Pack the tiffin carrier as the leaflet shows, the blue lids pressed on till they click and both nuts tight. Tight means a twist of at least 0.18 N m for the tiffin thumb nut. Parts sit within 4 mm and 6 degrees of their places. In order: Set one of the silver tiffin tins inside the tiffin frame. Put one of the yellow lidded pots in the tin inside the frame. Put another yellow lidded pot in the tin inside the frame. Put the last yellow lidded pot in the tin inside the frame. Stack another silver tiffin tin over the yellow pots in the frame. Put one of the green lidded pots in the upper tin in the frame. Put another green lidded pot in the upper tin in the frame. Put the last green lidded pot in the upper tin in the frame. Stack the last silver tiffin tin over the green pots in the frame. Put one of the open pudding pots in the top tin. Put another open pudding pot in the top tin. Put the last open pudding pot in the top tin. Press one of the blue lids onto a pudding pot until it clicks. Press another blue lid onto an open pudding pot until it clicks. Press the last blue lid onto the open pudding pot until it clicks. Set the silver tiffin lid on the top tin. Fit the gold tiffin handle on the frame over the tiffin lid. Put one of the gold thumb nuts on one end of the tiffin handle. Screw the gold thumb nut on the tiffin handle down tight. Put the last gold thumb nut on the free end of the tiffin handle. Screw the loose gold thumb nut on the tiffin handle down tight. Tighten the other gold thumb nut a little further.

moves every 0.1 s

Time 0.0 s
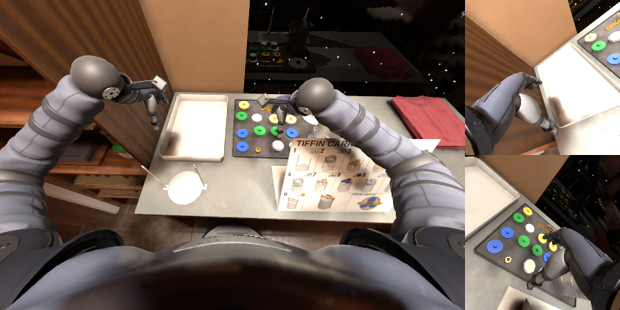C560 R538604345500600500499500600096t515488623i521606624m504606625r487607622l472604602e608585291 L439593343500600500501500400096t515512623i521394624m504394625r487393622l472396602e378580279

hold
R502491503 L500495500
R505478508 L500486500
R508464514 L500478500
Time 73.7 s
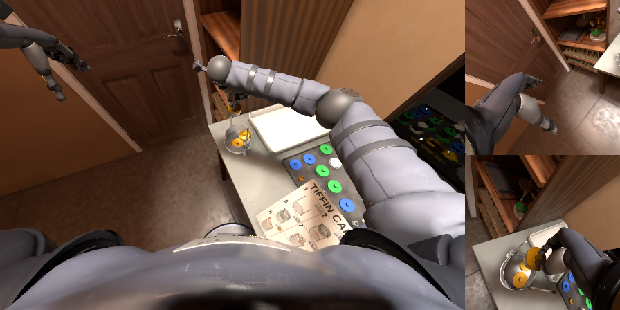C560 R500613375500600499555501583003t515533624i516557626m507545563r490542556l478542551e560565319 L398560340500600500501500400096t515512623i521394624m504394625r487393622l472396602e362554257

R492553498
R498553499501500500500
R500550499
R500538500
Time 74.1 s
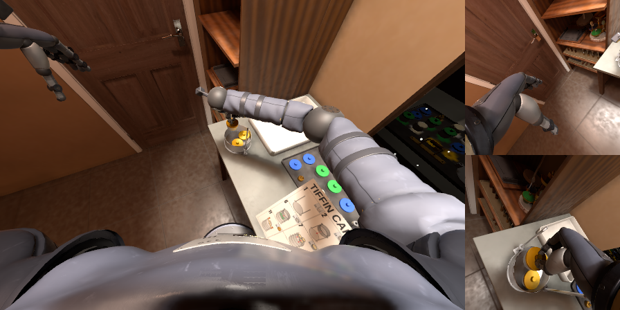C560 R499635375500600500555500583003t515533624i516557626m507545563r490542556l478542551e556576317 L397560340500600500501500400096t515512623i521394624m504394625r487393622l472396602e362554257

R500526500
R501512500
R501504499
hold
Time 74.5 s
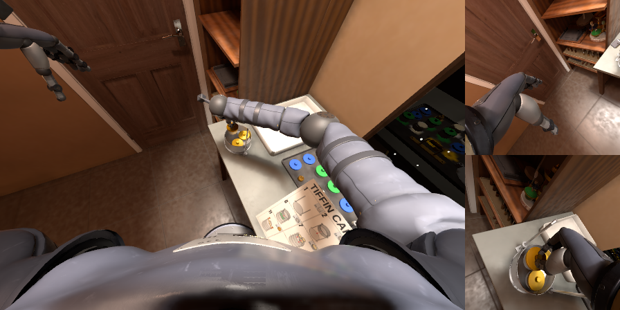C560 R499640375500600500555500583003t515533624i516557626m507545563r490542556l478542551e555579315 L398560340500600500501500400096t515512623i521394624m504394625r487393622l472396602e362554257

hold
hold
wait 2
R500508500
R500517500e496504498
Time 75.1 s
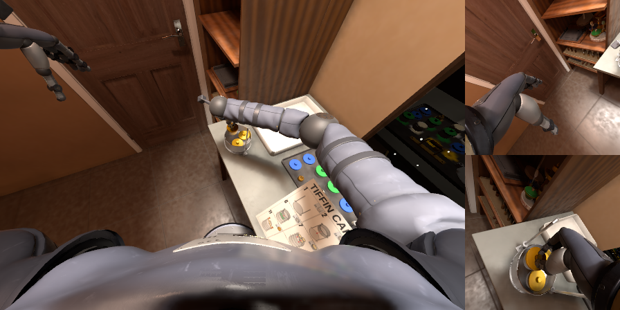C560 R499643375500600500555500583003t515533624i516557626m507545563r490542556l478542551e555580315 L397560340500600500501500400096t515512623i521394624m504394625r487393622l472396602e362554257

R500523500
R500523500
R500522499
R500518500
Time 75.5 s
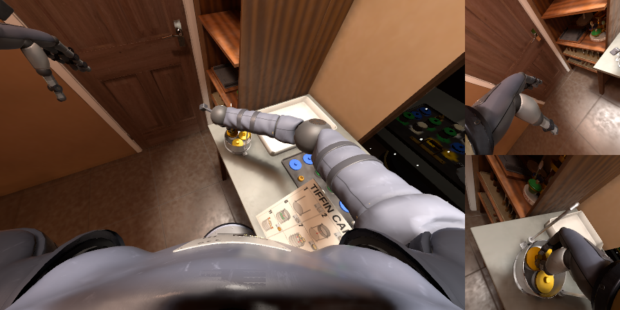C560 R499652375500600500555500583003t515533624i516557626m507545563r490542556l478542551e552584313 L398560340500600500501500400096t515512623i521394624m504394625r487393622l472396602e362554257

R500514500
R500510499
R500505499
hold
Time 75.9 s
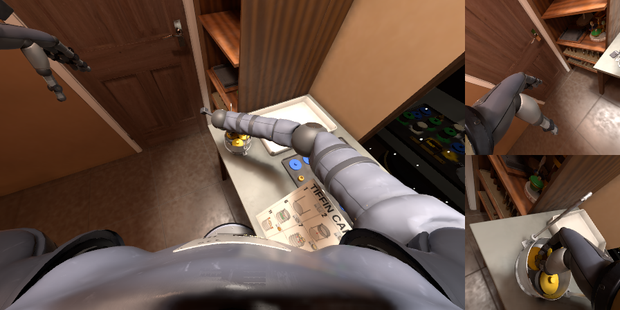C560 R499656375500600500555500583003t515533624i516557626m507545563r490542556l478542551e551586312 L398560340500600500501500400096t515512623i521394624m504394625r487393622l472396602e362554257

hold
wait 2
Rt501506499i501493498
Rt500501500i500499500
Rt500499500i500502500
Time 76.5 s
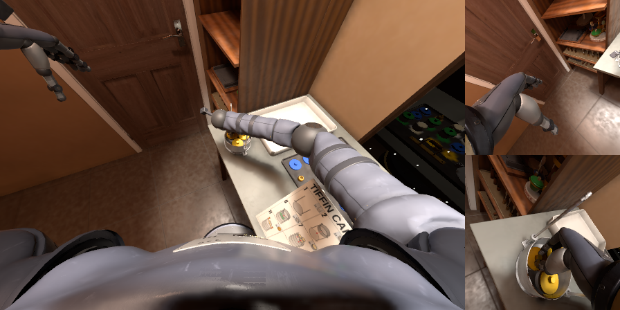C560 R499656375500600500555500583004t515532625i516557626m507545563r490542556l478542551e551586312 L398560340500600500501500400096t515512623i521394624m504394625r487393622l472396602e362554257

Rt500498500i500503500
Rt500496499i499504499
Rt500493499i499510499m500500502r500499502l500499501
Rt500495500m500497504r500497503l500499504
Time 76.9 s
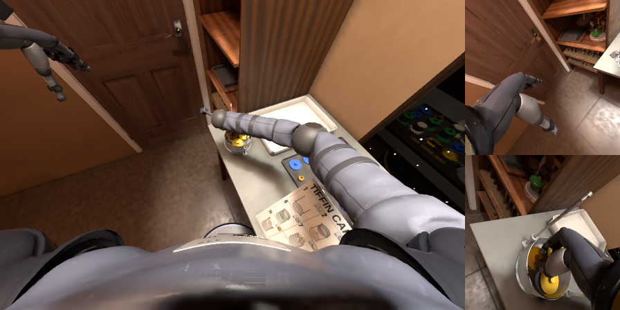C560 R499656375500600500555500583013t515527624i515564625m507545563r490541557l478541552e551586312 L398560340500600500501500400096t515512623i521394624m504394625r487393622l472396602e362554257

Rt500499500i500506500m500499507r500499506l500499503
Ri500501500m500500504l501499505
Ri500499500m500500503r500500503l500500503
Rm500501504r500500502l500500503
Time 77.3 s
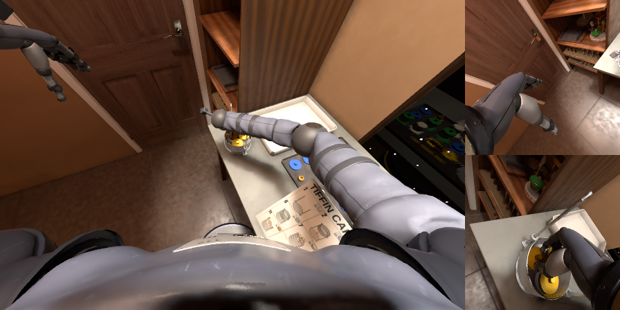C560 R499656375500600500555500583013t515527624i515567625m507543569r490540562l478540557e551586312 L398560340500600500501500400096t515512623i521394624m504394625r487393622l472396602e362554257

R500499500r500500502l500500502
R500496500i500499500m499501504r500500502
R500491500r500500502
R501488500r500500502
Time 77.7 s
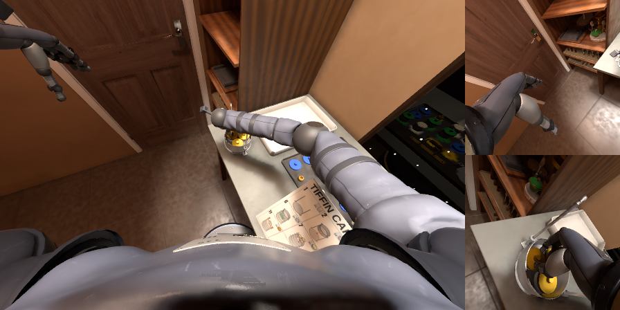C560 R499654375500600500555500583013t515527624i515567625m506544573r490540565l478540558e551585313 L398560340500600500501500400096t515512623i521394624m504394625r487393622l472396602e362554257

R501486500m500500501l501499501
R500488500
hold
R500499500
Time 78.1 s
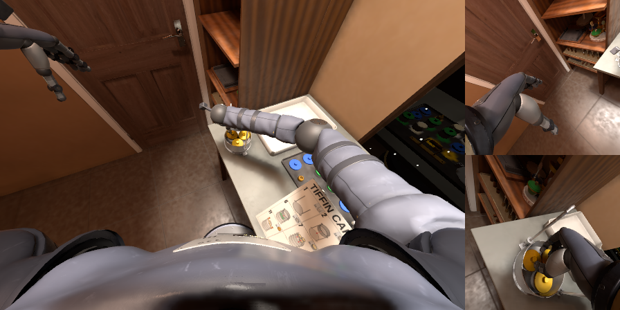C560 R499650375500600500555500583013t515527624i515567625m506544574r490540566l479539559e553583314 L398560340500600500501500400096t515512623i521394624m504394625r487393622l472396602e362554257

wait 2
Rt500499500i500502500m500500501
Rt500491502i500511502m500501511
Rt500477502i501524502m499513534
Rt500467500i504532500m498541548
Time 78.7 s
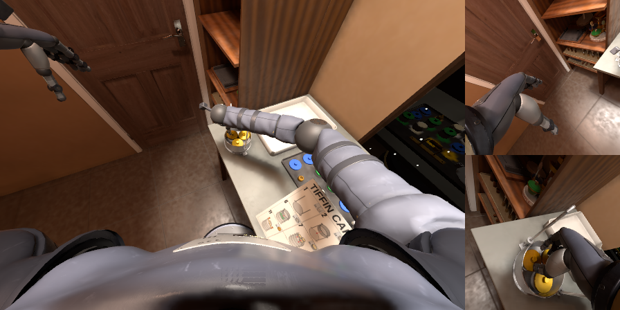C560 R499650375500600500555500583028t515519626i515578627m506544587r490540566l479539559e553584314 L398560340500600500501500400096t515512623i521394624m504394625r487393622l472396602e362554257

Rt500469497i506524498m498553539
Ri505516497m501550518
Ri505507498m502528502
Ri503504499m502513499
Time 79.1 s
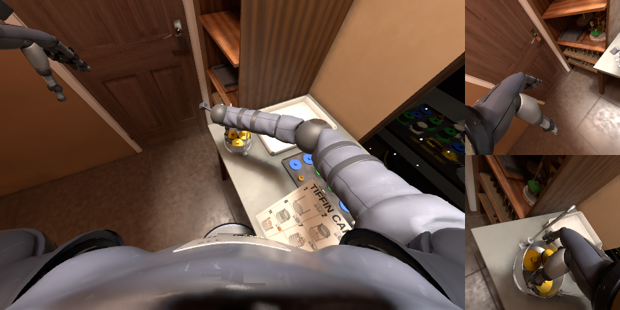C560 R499650375500600500555500583096t515489623i522604625m505602626r490540566l479539559e553584314 L398560340500600500501500400096t515512623i521394624m504394625r487393622l472396602e362554257

hold
R500493500t500508501i501490501m500491500
R500481500t500511501i500488501m500488500e505489505
R501468501t500514501i500487500m500488500e507483508
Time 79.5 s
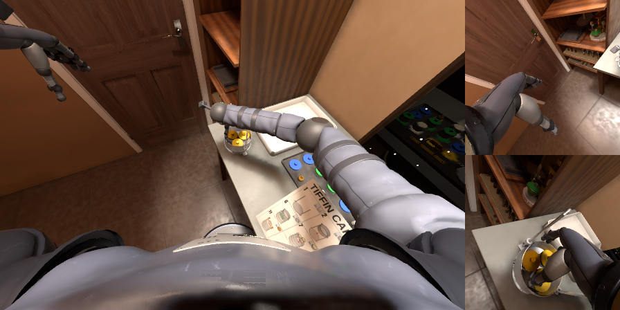C560 R499647375500600500555500583088t515495624i524597626m506598625r490540566l479539559e554582314 L398560340500600500501500400096t515512623i521394624m504394625r487393622l472396602e362554257

R503457501t500513500i500489500m500488500e511479508
R511454504500499500500t500512500i500488500m500488500e517477508
R524458510500497500500t500513500i500487500m500488500
R536466514500494500500t500513500i500488500m500488500
